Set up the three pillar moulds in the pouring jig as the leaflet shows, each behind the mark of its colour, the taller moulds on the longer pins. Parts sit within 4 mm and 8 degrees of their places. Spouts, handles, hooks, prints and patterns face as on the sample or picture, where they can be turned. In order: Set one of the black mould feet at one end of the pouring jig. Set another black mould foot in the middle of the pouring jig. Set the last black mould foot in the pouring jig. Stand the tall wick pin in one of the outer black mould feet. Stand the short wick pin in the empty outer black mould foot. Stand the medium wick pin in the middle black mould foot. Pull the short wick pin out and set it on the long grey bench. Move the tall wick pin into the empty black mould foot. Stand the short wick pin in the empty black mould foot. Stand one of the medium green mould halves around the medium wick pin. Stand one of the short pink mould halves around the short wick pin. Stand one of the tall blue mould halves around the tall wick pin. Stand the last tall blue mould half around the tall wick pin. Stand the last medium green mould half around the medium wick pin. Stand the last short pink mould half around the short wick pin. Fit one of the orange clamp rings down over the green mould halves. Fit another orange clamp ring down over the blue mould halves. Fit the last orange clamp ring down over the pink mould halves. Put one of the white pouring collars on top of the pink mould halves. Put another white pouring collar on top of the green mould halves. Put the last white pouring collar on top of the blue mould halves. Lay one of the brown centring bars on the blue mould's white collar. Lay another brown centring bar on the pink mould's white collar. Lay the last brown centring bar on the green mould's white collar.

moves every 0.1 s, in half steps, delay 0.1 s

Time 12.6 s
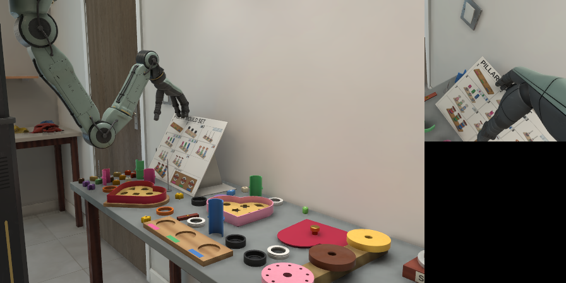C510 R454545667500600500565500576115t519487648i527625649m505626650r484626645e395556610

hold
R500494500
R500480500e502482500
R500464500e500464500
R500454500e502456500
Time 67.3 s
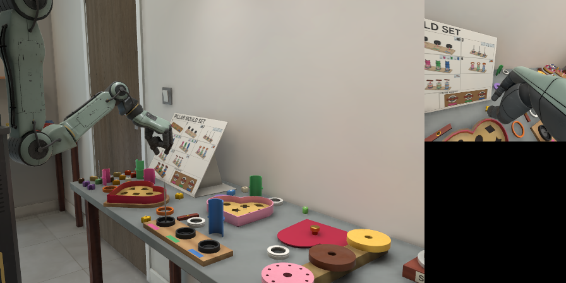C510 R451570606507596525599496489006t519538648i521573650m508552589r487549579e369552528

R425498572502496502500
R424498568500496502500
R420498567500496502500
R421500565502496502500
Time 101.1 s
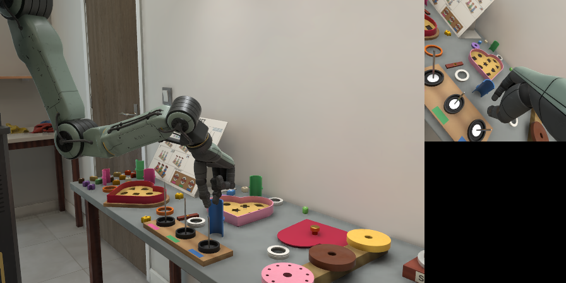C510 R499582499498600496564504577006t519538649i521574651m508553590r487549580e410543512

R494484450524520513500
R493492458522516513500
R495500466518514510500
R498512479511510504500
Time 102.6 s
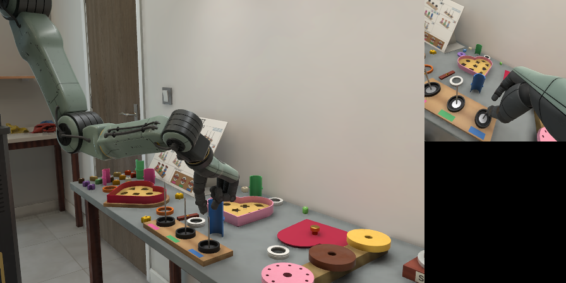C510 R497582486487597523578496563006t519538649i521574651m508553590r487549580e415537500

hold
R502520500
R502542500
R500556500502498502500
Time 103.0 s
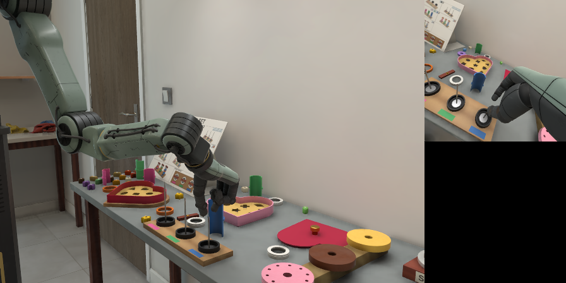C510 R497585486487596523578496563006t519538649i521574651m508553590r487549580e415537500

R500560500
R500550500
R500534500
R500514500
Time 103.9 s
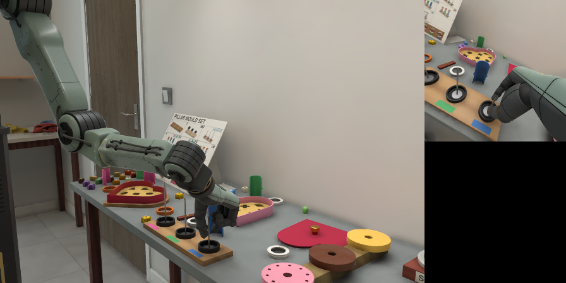C510 R498598486486596523577496563006t519538649i521574651m508553590r487549580e416536500

Ri501493500
Rt500505500i501493500
Rt500505500i501493500
Rt500505500
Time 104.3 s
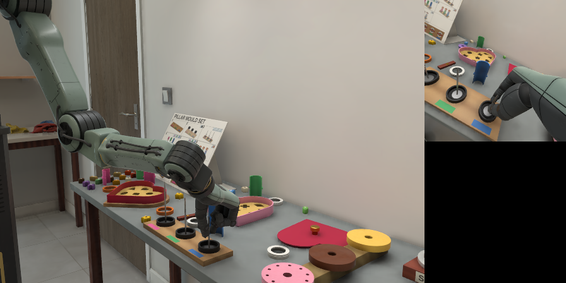C510 R498598486486596523577496563000t519544649i522567651m508553590r487549580e416536500

Rt500501500i500497499
Rt500502499i500496499m500500499r500500499
Rm500500497r500500497
Rm500500496
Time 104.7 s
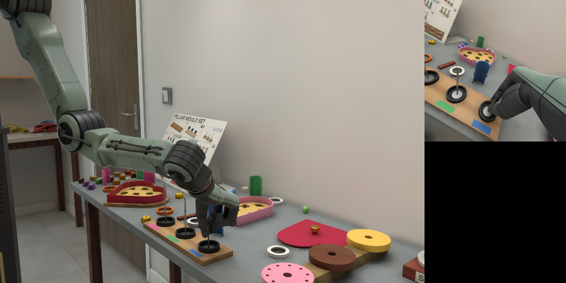C510 R498598486486596523577496563000t519543649i522563650m508553589r487549579e416536500

Rr500500497
R500498500
R500484500
R502472502
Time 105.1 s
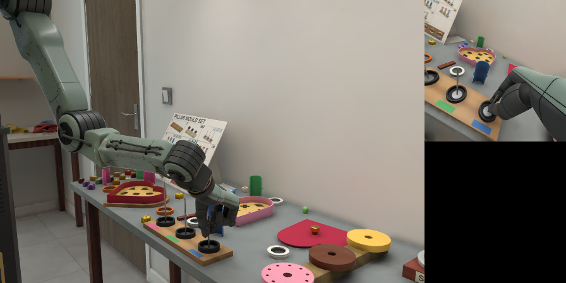C510 R498597486486596523577496563000t519544649i522563651m508553586r487549576e416536500

R514470509498502500500
R534474515
R556482524500502500500
R573490532502504500500
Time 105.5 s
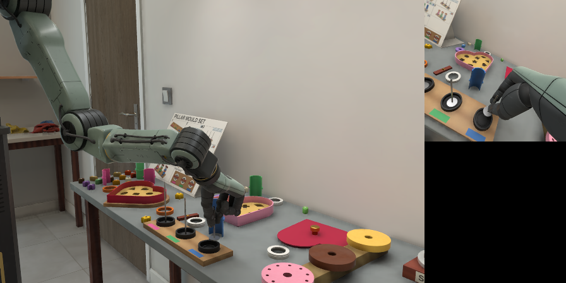C510 R503591488486596522578497562000t519544649i522563651m508553586r487549576e418536500

R575494534
R569498533500504498500
R552504525498504498500
R535510518
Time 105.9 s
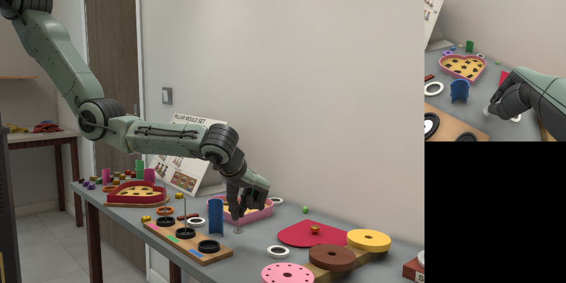C510 R519591496486596524580496561000t519544649i522563651m508553586r487549576e429529500

R520518510500502498500
R509522504
R504516501
hold
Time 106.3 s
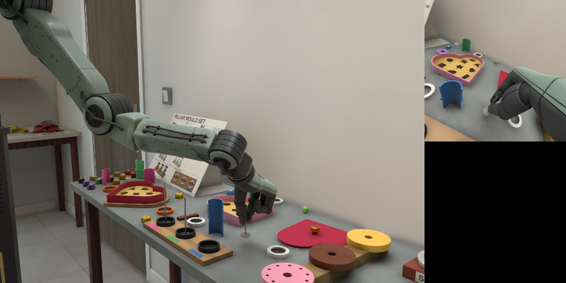C510 R522595498487596524580496560000t519544649i522563651m508553586r487549576e433526500

hold
hold
hold
hold
R500500498
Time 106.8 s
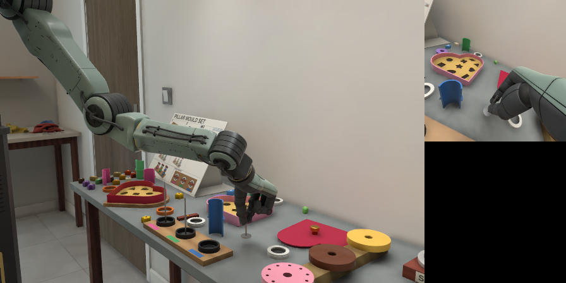C510 R523595498487596524580496560000t519544649i522563651m508553586r487549576e433526500

R499500496
hold
hold
hold
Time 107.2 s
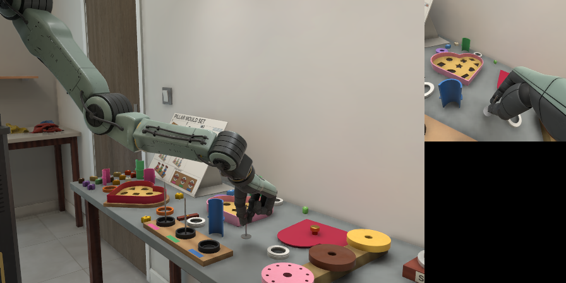C510 R523595498487596524580496560000t519544649i522563651m508553586r487549576e433525500

R502512502500500502500
R501522504497500504500
R501522504497500504500
R500518502499500504500
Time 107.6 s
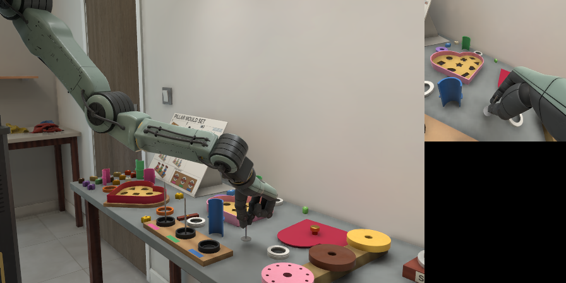C510 R523598498486596523580497560000t519544649i522563651m508553586r487549576e434524500

R500516502
R500512500
R500506502
hold
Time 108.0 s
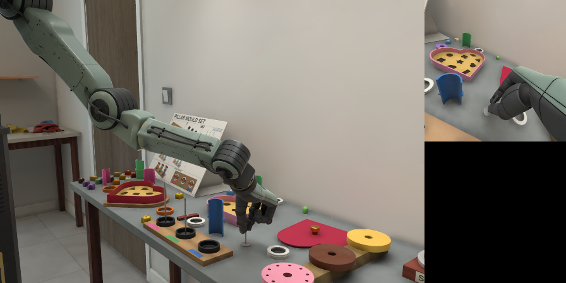C510 R523601498484596523580499560000t519544649i522563651m508553586r487549576e437522499

hold
hold
Rt501502500i500499500
Rt500499500i500501500
hold
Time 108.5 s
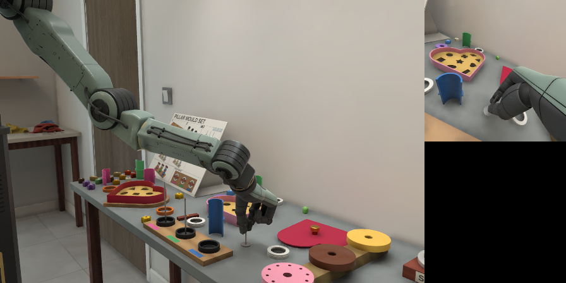C510 R523601498484596522580499560000t519543649i522563651m508553586r487549576e436522500

hold
Rt500500499i499503501
Rt500499500i499504501
Rt500496499i499509500
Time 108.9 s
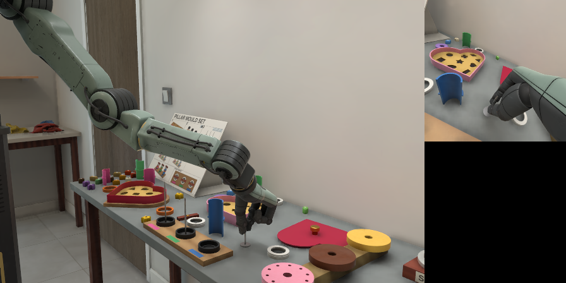C510 R523601498484596522580499560000t519541649i522563651m508553586r487549576e436522500

Rt500494500i498513500m500500502r500500502
R500500500t500496500i499510500m500500503r500500503
Rt500499500i499504500r500500503
Rt500502500m500500502r500500502
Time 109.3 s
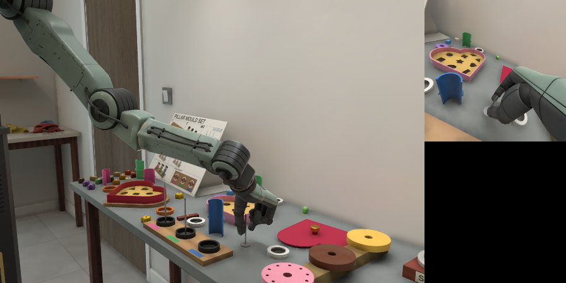C510 R523602498484596522580499560008t519536649i521574651m508553588r487549578e436522500

Rt500503500
Rr500500501
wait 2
R500482500t501499500i500501500
R498464500
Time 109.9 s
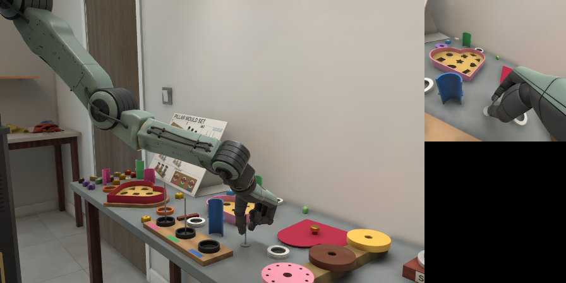C510 R523601498484596523580499560004t519539649i521573651m508553589r487549580e437522500

R498450502
R493442503500502500500
R482452508500508500500
R472464515500514500500
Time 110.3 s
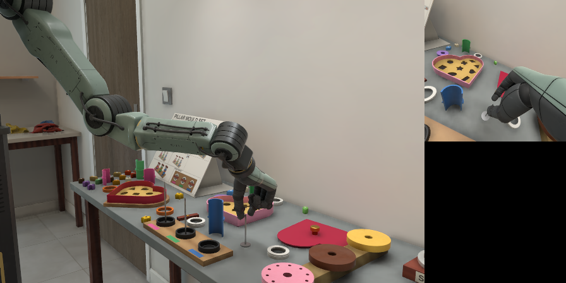C510 R522590499485596522581499558006t520539649i521574651m508553589r487549580e432527502

R465470519502516500500
R461472522502518500500
R452478525502520500500
R445478529500522500500
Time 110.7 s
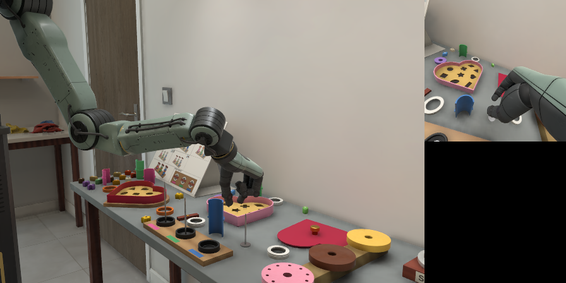C510 R514583503489596524588498547006t520538649i521574651m508553589r487549580e420537507

R440478532500522500500
R435480535502524500500
R431480538502526500500
R424478541500528500500
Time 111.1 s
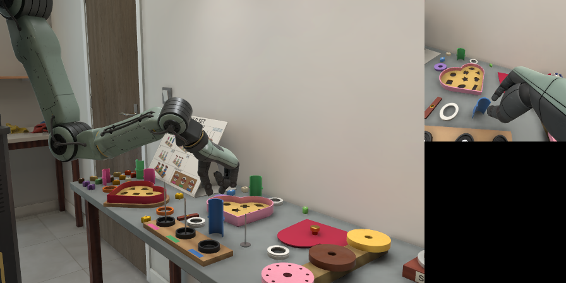C510 R500578510494596526595498530006t520538649i521574651m508553589r487549580e403546516

R420478542500532500500
R415476545500532498500
R412474547500532498500
R417476546502532500500
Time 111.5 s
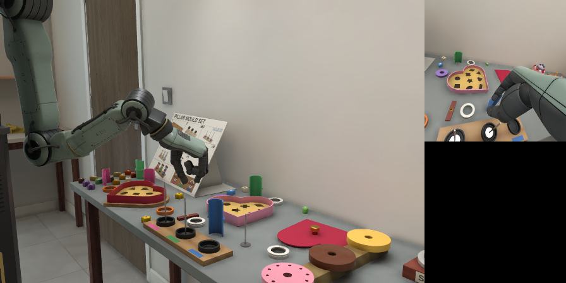C510 R482572519503597526600496506006t520538649i521574651m508553589r487549580e380552528

R424478541502530500500
R440486532500524500500
R458496524500516502500
R474512515500510502500
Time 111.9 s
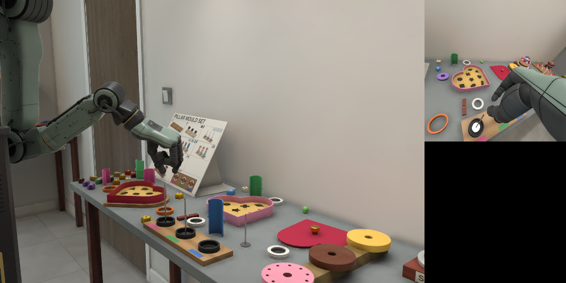C510 R467568527509597525599495485006t520538649i521574651m508553589r487549580e358551536

R488524508500506500500
R495520503
hold
hold
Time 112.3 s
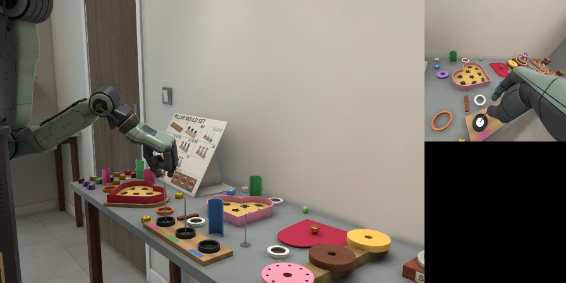C510 R464572529509597524598495481006t520538649i521574651m508553589r487549580e351550538

R502514500
R504532503502500502500
R502548502
R500558500
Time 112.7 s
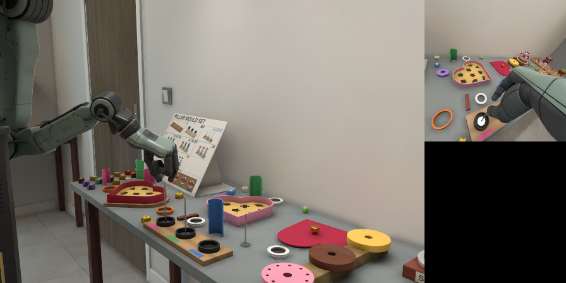C510 R464576529508596525598496481006t520538649i521574651m508553589r487549580e350550538

R498562500
R500560500
R500556500
R500550500
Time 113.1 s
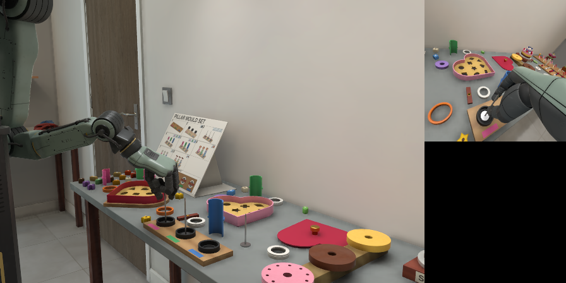C510 R464590529508596525598497481006t520538649i521574651m508553589r487549580e347549539

R498540500
R498526500
R500512500
hold
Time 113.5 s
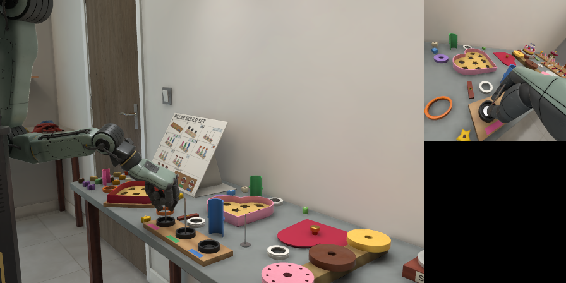C510 R464598529508596525598497481006t520538649i521574651m508553589r487549580e346549539

hold
Rt499502500i500497500
Rt500506500i501493500
hold
Rt500505500i501493500
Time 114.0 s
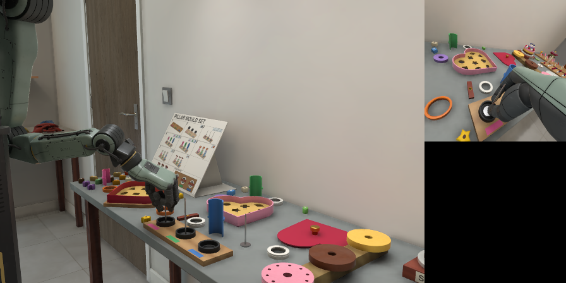C510 R464598529508596525598496481000t520542649i521570651m508553589r487549580e346549539

Rt500505500i501494500
Rt500505500
Rt500501499
Rt500503499i500496499m500500499r500500498
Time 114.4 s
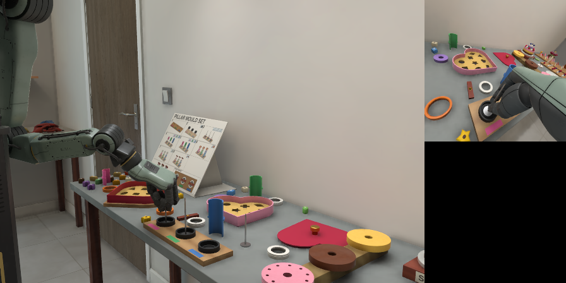C510 R464598529508596525598496481000t520545650i522564651m508553589r487549580e346549539

Rm500500497r500500497
hold
Rm500500497r500500498
hold
hold
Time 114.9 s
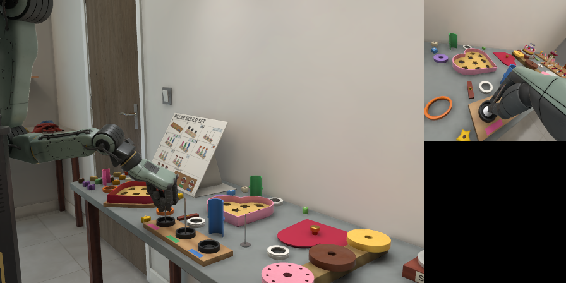C510 R464598529508596525598496481000t519544649i522564651m508553586r487549576e346549539

R500484500
R499468496
R497460477
R493458456
